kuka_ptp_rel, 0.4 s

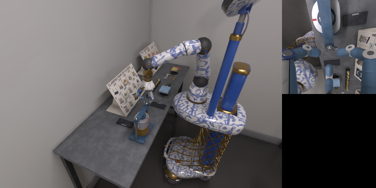R joints -90 24 -54 99 21 67 66, 353 328 247, 0 1 -100, 81 -59 0, 40, tips 0 -28 133, 24 13 133, -24 14 133. Torso joints 585. Base. Camera 20 1132 902, 35 -74 -58, -90 -43 0

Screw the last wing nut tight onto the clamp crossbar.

PTP_REL {A1 1.08, A2 -3.54, A3 6.13, A4 -7.19, A5 -5.15, A6 6.77, A7 -18.21}
GRIP(78.6)
SET_thumb({thumb_x 0.0, thumb_y -12.5, thumb_z 11.6})
SET_index({index_x 11.5, index_y 7.0, index_z 10.7})
SET_middle({middle_x -11.8, middle_y 6.2, middle_z 10.7})
